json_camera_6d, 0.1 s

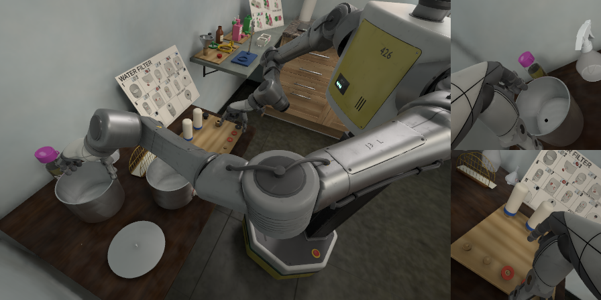R 32 -105 935, -16 72 68, -93 -33 14, 64, tips 10 -3 134, 16 107 136, 6 47 80, -11 44 72. L -365 54 576, -18 66 73, 97 23 3, 94, tips 10 3 134, 25 -105 136, 6 -108 135, -11 -109 132. Base. Camera 710, 9 -67 -73
{"right": {"position": [0.032, -0.105, 0.935], "rotation": [-0.321, 0.610, -0.725, -0.934, -0.331, 0.135], "gripper": 0.064, "thumb": [0.010, -0.003, 0.134], "index": [0.016, 0.107, 0.136], "middle": [0.006, 0.047, 0.080], "ring": [-0.011, 0.044, 0.072]}, "left": {"position": [-0.365, 0.054, 0.576], "rotation": [0.151, -0.716, 0.682, 0.972, 0.233, 0.029], "gripper": 0.094, "thumb": [0.010, 0.003, 0.134], "index": [0.025, -0.105, 0.136], "middle": [0.006, -0.108, 0.135], "ring": [-0.011, -0.109, 0.132]}, "base": [0.000, 0.000, 0.000]}

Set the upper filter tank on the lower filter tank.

{"right": {"position": [0.032, -0.105, 0.935], "rotation": [-0.321, 0.610, -0.725, -0.934, -0.331, 0.135], "gripper": 0.050, "thumb": [0.012, 0.008, 0.134], "index": [0.016, 0.097, 0.135], "middle": [0.006, 0.047, 0.080], "ring": [-0.011, 0.043, 0.071]}, "left": {"position": [-0.359, 0.061, 0.585], "rotation": [0.133, -0.719, 0.682, 0.950, 0.288, 0.118], "gripper": 0.075, "thumb": [0.012, -0.007, 0.134], "index": [0.025, -0.094, 0.136], "middle": [0.006, -0.097, 0.135], "ring": [-0.011, -0.098, 0.132]}, "base": [0.000, 0.000, 0.000]}
